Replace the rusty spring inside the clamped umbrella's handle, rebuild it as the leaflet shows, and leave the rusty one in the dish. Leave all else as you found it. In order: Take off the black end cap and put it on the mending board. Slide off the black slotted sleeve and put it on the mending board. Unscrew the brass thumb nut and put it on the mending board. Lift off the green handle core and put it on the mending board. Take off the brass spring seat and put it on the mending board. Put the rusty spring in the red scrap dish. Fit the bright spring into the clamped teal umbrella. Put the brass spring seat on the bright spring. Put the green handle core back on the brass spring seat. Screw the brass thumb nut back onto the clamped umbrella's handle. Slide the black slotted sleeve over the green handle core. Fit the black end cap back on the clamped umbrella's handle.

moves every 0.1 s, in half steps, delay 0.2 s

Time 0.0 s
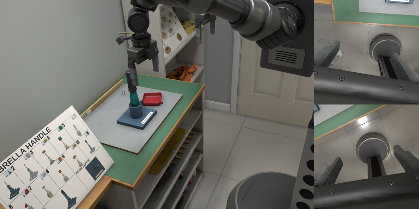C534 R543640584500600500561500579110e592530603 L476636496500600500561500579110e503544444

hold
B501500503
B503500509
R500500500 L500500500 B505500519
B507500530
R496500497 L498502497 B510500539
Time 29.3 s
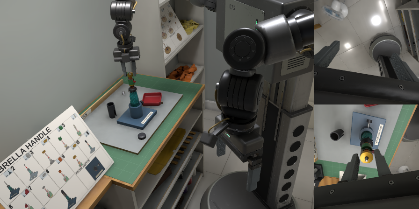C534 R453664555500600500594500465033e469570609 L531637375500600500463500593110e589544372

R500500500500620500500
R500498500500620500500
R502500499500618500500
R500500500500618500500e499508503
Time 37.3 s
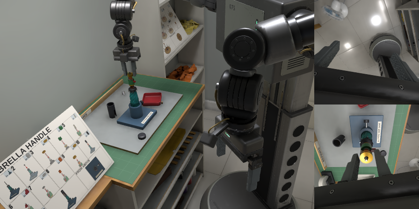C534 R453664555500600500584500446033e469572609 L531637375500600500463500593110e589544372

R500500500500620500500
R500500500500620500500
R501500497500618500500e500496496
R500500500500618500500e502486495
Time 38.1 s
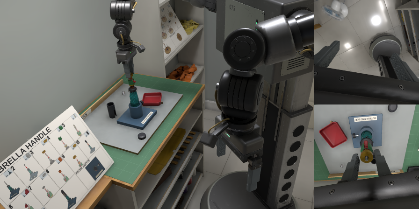C534 R453664555500600500449500414033e469574610 L531637375500600500463500593110e589544372

R500500500500620500500e500494496
R500500500500618500500e501492497
R500498500500618500500
R500500500500620500500e500502500
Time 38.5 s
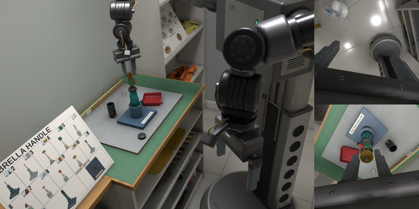C534 R452664555500600500402500479033e469573610 L530636375500600500463500593110e589544372

R500500500499620498500
R498500501500620500500
R498500501500620500500e499506503
R501500502500616500500e502488499
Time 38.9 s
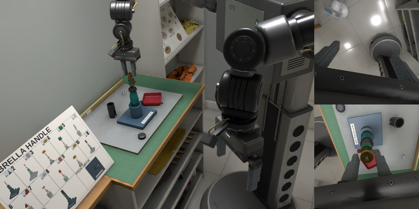C534 R452664555500600500419500558033e469574610 L531636375500600500463500593110e589544372

R500500500500610500500
R501500502500574500500e501492497
R500500500
hold
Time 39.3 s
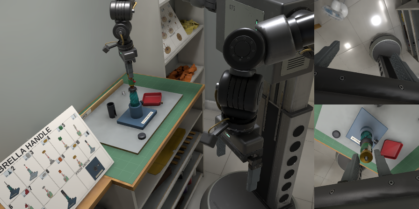C534 R452664555500600500476500597033e469573610 L531636375500600500463500593110e589544372

R500500500500500500485
hold
hold
R501500502
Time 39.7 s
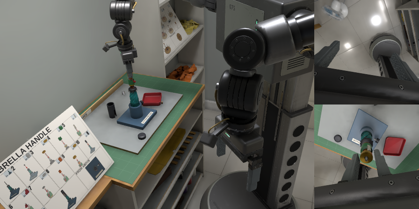C534 R452664555500600500478500598025e469573609 L531637375500600500463500593110e589544372

R501500502500492500500
R501500502500454500492
R501500502500412500500
R501500502500386500500e502488495
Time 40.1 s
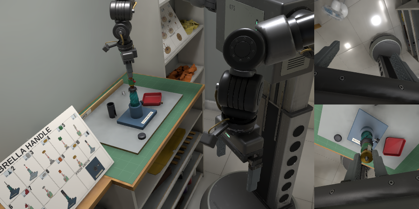C534 R452664555500600500468500595025e469573610 L530637375500600500463500593110e589544372

R500500500500382500500
R501500502500382500500
R501500502500380500500
R501500502500382500500e501488493
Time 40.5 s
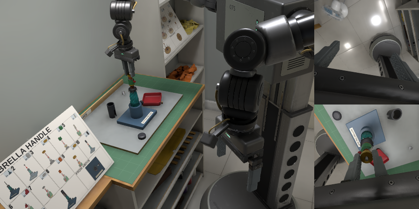C534 R452664555500600500409500543025e469571609 L531637375500600500463500593110e589544372

R501500502500382500500
R501500502500380500500
R501500502500382500500
R501500502500380500500e502486495
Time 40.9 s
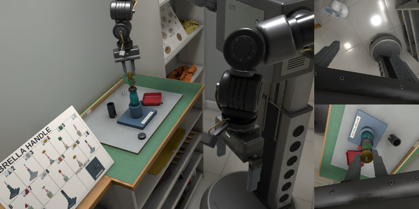C534 R453664555500600500411500454025e469569608 L531637375500600500463500593110e589544372

R501500502500380500500
R501500502500382500500e499504498
R501500502500380500500
R501500502500380500500
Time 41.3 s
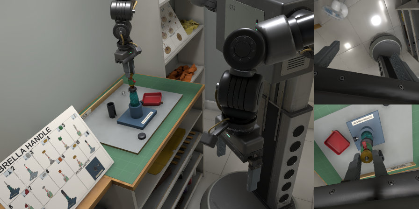C534 R453664555501600500473500404025e469568608 L531637375500600500463500593110e589544372

R500500500500380500500
R500500500500382500500
R500500500500380500500e499504503
R500500500500380500500
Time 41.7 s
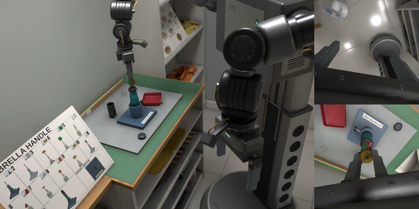C534 R453664555500600500544500410025e469568607 L531636375500600500463500593110e589544372

R500500500498380501500
R500500500498382501500
R500500500500382500500
R500500500500382500500
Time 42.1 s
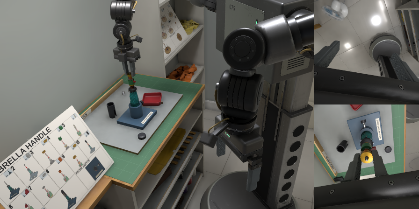C534 R452664556500600500598500481025e469568608 L530636375500600500463500593110e589544372

R500500500500380500500e499506503
R500500500500382500500
R500500500500380500500
R500500500500382500500
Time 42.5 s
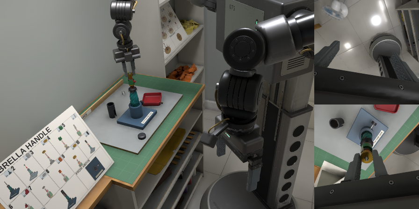C534 R452664556500600500586500551025e469569608 L530636375500600500463500593110e589544372

R500500500500388500500
R500500500500424500500e502488495
hold
hold
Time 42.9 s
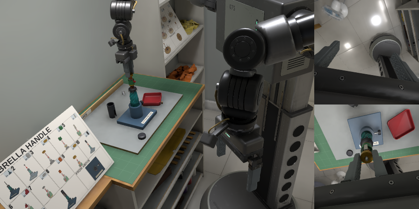C534 R452664555500600500532500595025e469567607 L531637375500600500463500593110e589544372

hold
R501500502500500500510
R501500502500500500508
hold
hold
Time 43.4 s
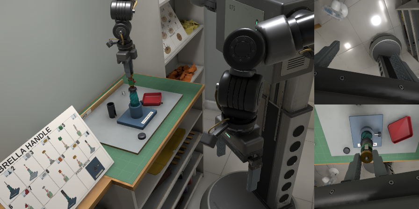C534 R452664556500600500530500596033e470567607 L530637375500600500463500593110e589544372

R502500499500524500500
R502500499500568500500
R500500500500604500500
R500498500500616500500
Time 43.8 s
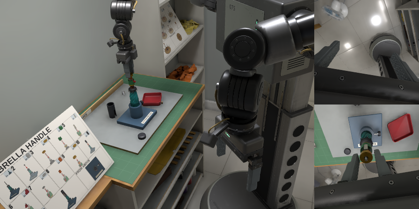C534 R453664556500600500556500583033e469567608 L531636375500600500463500593110e589544372

R501500502500616500500e499508503
R501500502500618500500
R500500500500618500500
R502500499500618500500
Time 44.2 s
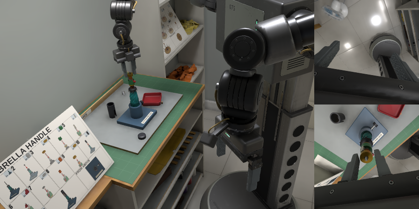C534 R452664556500600500596500527033e469569608 L530636375500600500463500593110e589544372

R502500499500616500500e499506503
R502500499500620500500
R500498500500618500500
R500500500500616500500e499506498
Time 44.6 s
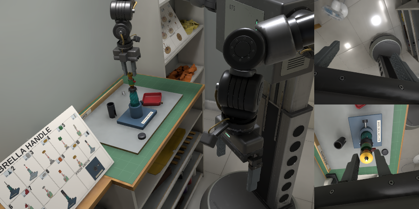C534 R453664555500600500585500447033e469571609 L530636375500600500463500593110e589544372

R500500500500616500500
R502500499500618500500
R502500499500620500500
R500500500500620500500e499504498
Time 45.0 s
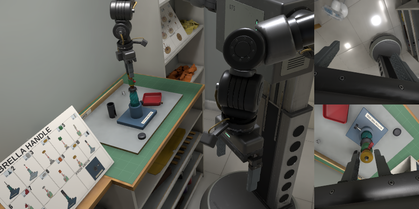C534 R453664555500600500510500401033e469573610 L531637375500600500463500593110e589544372

R498500501500618500500e501486493
R499500498500618500500
R499500498500616500500
R500500500500616500500e499506498
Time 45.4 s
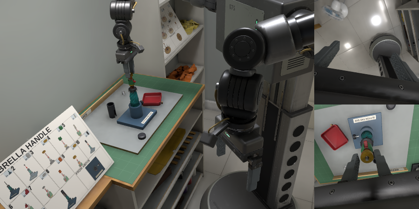C534 R453664555500600500434500424033e469572609 L531636375500600500463500593110e589544372

R498500501500618500500
R500500500500618500500
R500500500500618500500e500494496
R500500500500618500500e502486499
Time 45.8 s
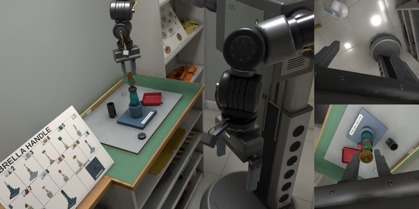C534 R452664555500600500401500486033e469574610 L531636375500600500463500593110e589544372

R498498501500618500500
R501498502499618498500e501506506
R501500502499618498500
R499500503500618500500
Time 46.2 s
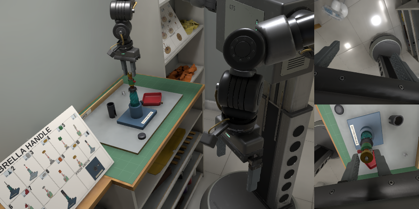C534 R452664555500600500428500570033e469573610 L531637375500600500463500593110e589544372

R499500503500594500500e500504500
R500500500500550500500
hold
hold
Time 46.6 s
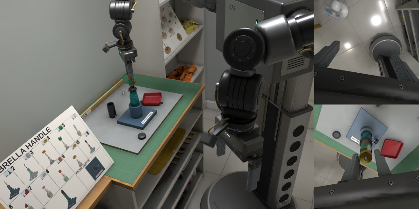C534 R452664556500600500473500596033e469574610 L530636375500600500463500593110e589544372

R500500500500500500485
hold
hold
hold
hold
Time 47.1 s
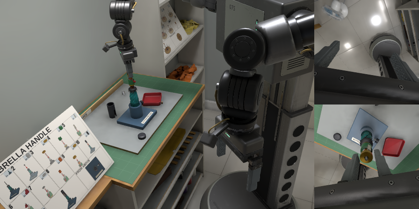C534 R452664555500600500473500596026e469574610 L530636375500600500463500593110e589544372

hold
R501500502500476500492
R500500500500432500500
R500500500500396500500
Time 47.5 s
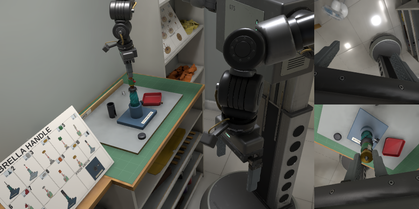C534 R452664555500600500463500593025e469574610 L531637375500600500463500593110e589544372

R500500500500384500500e501488497
R500500500500382500500
R500500500500384500500
R500500500500382500500e501488497
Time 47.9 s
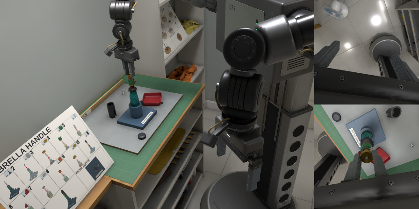C534 R452664555500600500412500548025e469573609 L531636375500600500463500593110e589544372

R500500500500382500500
R500500500500382500500
R500500500500384500500e501490497
R500500500498384501500
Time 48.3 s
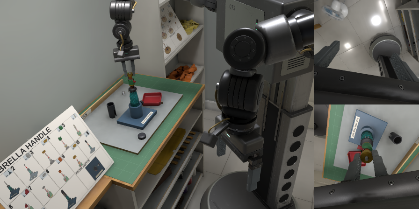C534 R452664555501600500405501469025e469571609 L531636375500600500463500593110e589544372

R500500500498382501500
R502500499500380500500e502486495
R502500499500380500500
R501500502500384500500
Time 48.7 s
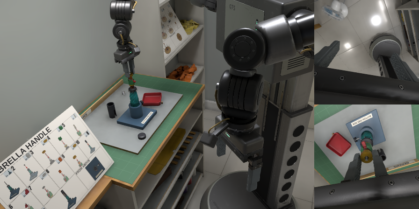C534 R453664555500600500458500409025e469569608 L531637375500600500463500593110e589544372

R501500502500382500500
R501500502500382500500
R501500502500380500500e500506504
R501500502500380500500
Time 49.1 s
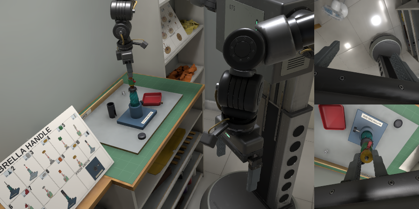C534 R453664555500600501545500411025e469568607 L531637375500600500463500593110e589544372

R501500502500382500500
R501500502500382500500
R501500502500384500500
R501500502500380500500e500504504
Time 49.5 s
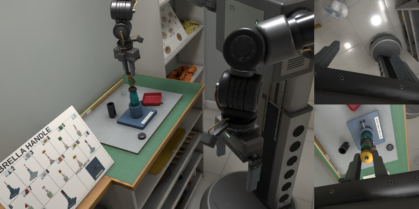C534 R452664555500600500593500462025e469568608 L530636375500600500463500593110e589544372

R501500502500382500500
R500500500500382500500
R500500500500384500500
R500500500500382500500
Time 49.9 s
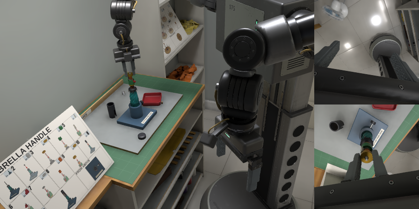C534 R452664555500600500591500542025e469568608 L530636375500600500463500593110e589544372

R500500500500380500500e502486495
R500500500500404500500
R501500502500450500500
hold
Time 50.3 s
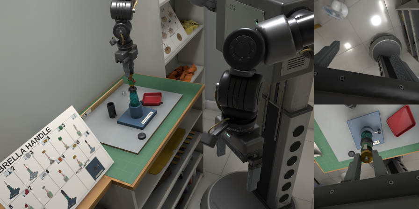C534 R452664555500600500532500595025e470566607 L531637375500600500463500593110e589544372

hold
hold
R501500502500500500510
R501500502500500500508
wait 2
